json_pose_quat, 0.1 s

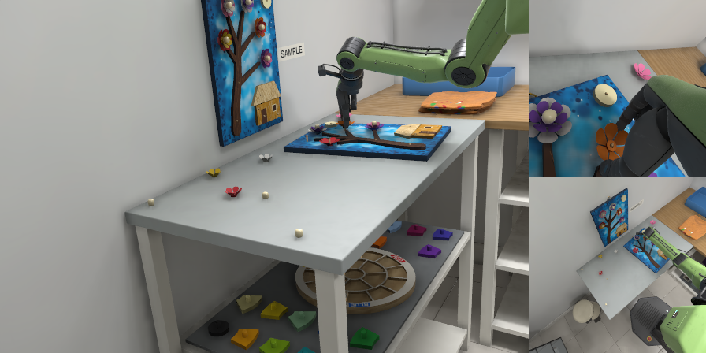R 528 -486 44, 1 2 -100, 36 -93 -2, 25, tips 14 18 124, 15 73 126, 6 43 71, -10 40 64. Base. Camera 140 902 379, 41 -86 -32, -91 -40 -10
{"arm": {"position": [0.528, -0.486, 0.044], "rotation": [0.011, -0.983, -0.182, -0.006], "gripper": 0.025, "thumb": [0.014, 0.018, 0.124], "index": [0.015, 0.073, 0.126], "middle": [0.006, 0.043, 0.071], "ring": [-0.010, 0.040, 0.064]}, "base": [0.000, 0.000, 0.000]}

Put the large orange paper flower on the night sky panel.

{"arm": {"position": [0.530, -0.486, 0.038], "rotation": [0.011, -0.982, -0.186, -0.006], "gripper": 0.021, "thumb": [0.014, 0.021, 0.124], "index": [0.015, 0.071, 0.125], "middle": [0.006, 0.044, 0.072]}}
